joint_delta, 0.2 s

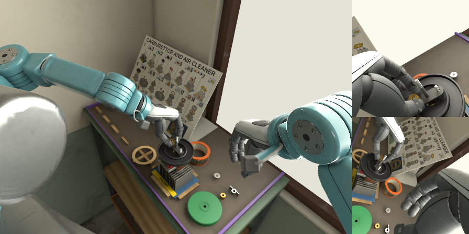R joints 142 81 -84 121 112 -87 15, 400 -304 265, 0 0 -100, 84 54 0, 23, tips 15 28 124, 23 65 125, 7 65 126. L joints 123 11 -91 103 74 -65 81, 484 -111 165, -5 -24 -97, -92 40 -5, 6, tips 18 -39 123, 23 -59 124, 5 -60 124. Torso joints 197. Base. Camera 82 -282 620, 71 28 -64, 40 -92 4

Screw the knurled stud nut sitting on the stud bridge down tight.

R502498501498501498500501t500500500i500500500m500500500 L452533532438637592159494t500482492i499508497m500509496 T499 B500500500
